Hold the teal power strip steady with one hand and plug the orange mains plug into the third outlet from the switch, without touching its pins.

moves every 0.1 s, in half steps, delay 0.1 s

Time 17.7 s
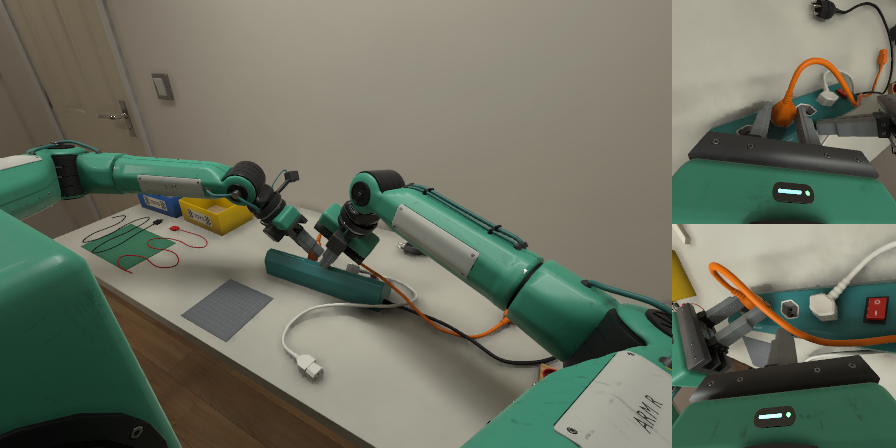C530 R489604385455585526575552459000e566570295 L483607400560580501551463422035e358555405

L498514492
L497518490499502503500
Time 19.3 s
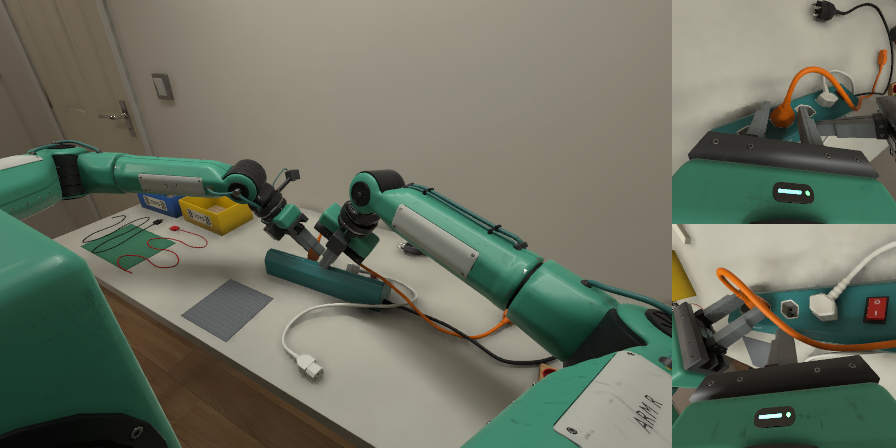C530 R489604385455585526575552459000e566570295 L484606401560580501551463422040e359555405

hold
L501500502500500500481
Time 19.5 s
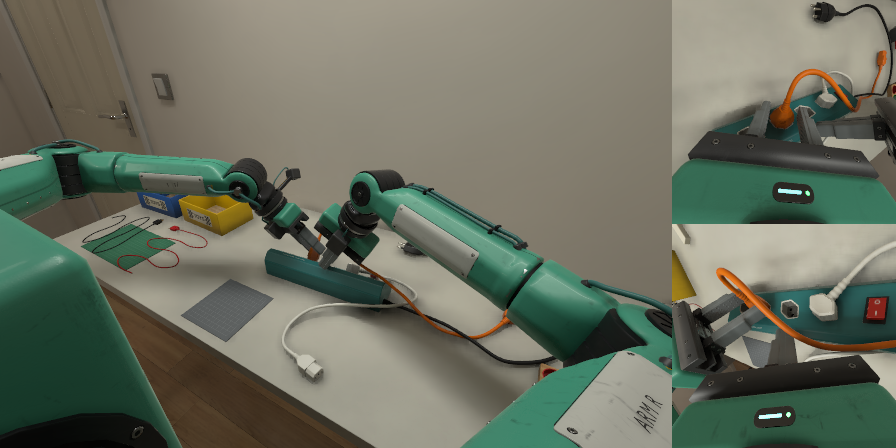C530 R489604385455585526575552459000e566570295 L484606401560580501551463422040e359555405

hold
hold
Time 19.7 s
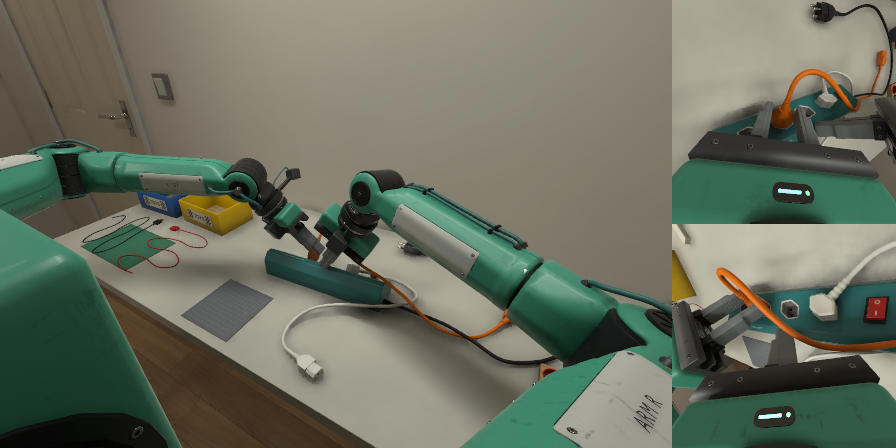C530 R489604385455585526575552459000e566570295 L484606401560580501551463422032e359555405

hold
L502502499
L499508496
L498514492499502503500
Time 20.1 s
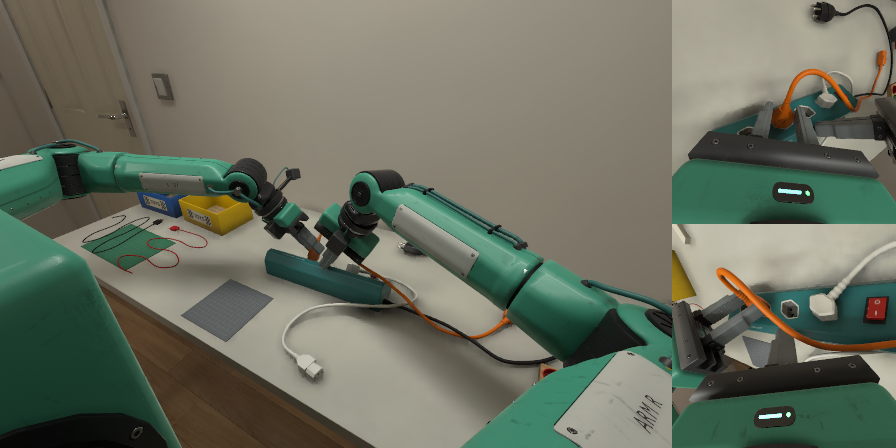C530 R489604385455585526575552459000e566570295 L484606401560580501551463422032e359555405

L494520487
L491528484495502506500
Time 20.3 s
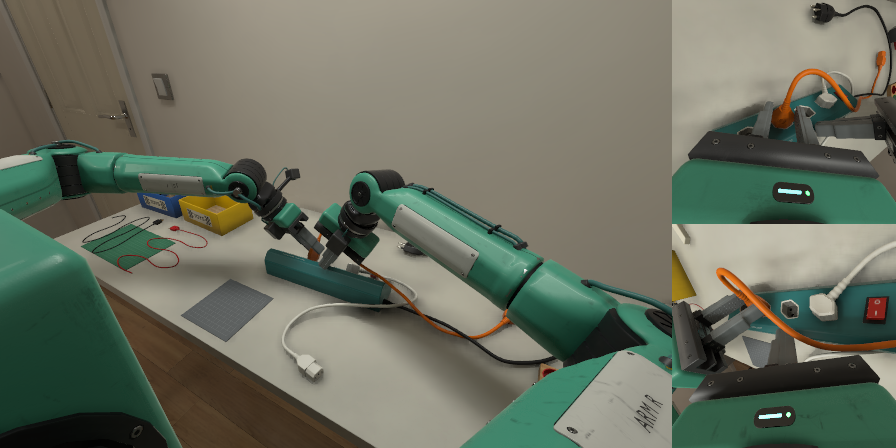C530 R489604385455585526575552459000e566570295 L484606401560580502551463422032e359555405

L490532480
L489536478494504508500
